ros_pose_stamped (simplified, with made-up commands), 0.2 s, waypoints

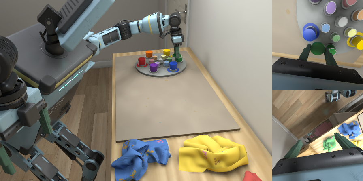R 342 -403 1125, 0 0 -100, 0 100 0, 110. L 480 645 911, 8 2 -100, -34 94 -1, 46. Base. Camera 700 -668 1484, -30 79 -53, 95 32 -6
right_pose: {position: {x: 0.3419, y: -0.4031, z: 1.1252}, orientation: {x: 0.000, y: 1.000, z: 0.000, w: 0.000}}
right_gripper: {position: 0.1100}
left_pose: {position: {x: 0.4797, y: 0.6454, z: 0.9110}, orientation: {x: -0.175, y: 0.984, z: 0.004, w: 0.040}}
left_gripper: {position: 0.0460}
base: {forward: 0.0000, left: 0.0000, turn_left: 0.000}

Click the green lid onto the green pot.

right_pose: {position: {x: 0.3421, y: -0.4032, z: 1.1248}, orientation: {x: 0.000, y: 1.000, z: 0.000, w: 0.000}}
left_pose: {position: {x: 0.4812, y: 0.6949, z: 0.9090}, orientation: {x: -0.175, y: 0.984, z: 0.007, w: 0.042}}
left_gripper: {position: 0.0364}
base: {forward: -0.0001, left: 0.0001, turn_left: 0.000}
